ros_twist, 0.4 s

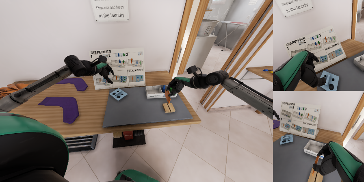R 540 2 128, -22 48 -85, 91 42 0, 16, tips 15 25 124, 15 66 125, 7 44 63, -10 42 56, -22 41 51. L 495 345 185, 33 -24 -91, -89 -39 -23, 39, tips 15 -9 124, 15 -84 126, 6 -44 74, -10 -40 66, -22 -39 60. Base. Head 21 38. Camera 115 30 489, 69 28 -67, 36 -93 -3

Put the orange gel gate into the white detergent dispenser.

right_twist: {linear: {x: 0.136, y: 0.151, z: -0.005}, angular: {x: 0.01, y: 0.00, z: -0.06}}
right_gripper: {position: 0.001}
right_thumb: {thumb_x: 0.000, thumb_y: 0.000, thumb_z: 0.000}
right_index: {index_x: 0.000, index_y: 0.000, index_z: 0.000}
right_middle: {middle_x: 0.000, middle_y: 0.000, middle_z: 0.000}
right_ring: {ring_x: 0.000, ring_y: 0.000, ring_z: 0.000}
right_little: {little_x: 0.000, little_y: 0.000, little_z: 0.000}
left_twist: {linear: {x: 0.000, y: 0.000, z: 0.000}, angular: {x: 0.00, y: 0.00, z: 0.00}}
left_gripper: {position: 0.039}
left_thumb: {thumb_x: 0.000, thumb_y: 0.000, thumb_z: 0.000}
left_index: {index_x: 0.000, index_y: 0.000, index_z: 0.000}
left_middle: {middle_x: 0.000, middle_y: 0.000, middle_z: 0.000}
left_ring: {ring_x: 0.000, ring_y: 0.000, ring_z: 0.000}
left_little: {little_x: 0.000, little_y: 0.000, little_z: 0.000}
cmd_vel: {linear: {x: 0.000, y: 0.000}, angular: {z: 0.000}}
head: {pan: 0.00, tilt: 0.00}
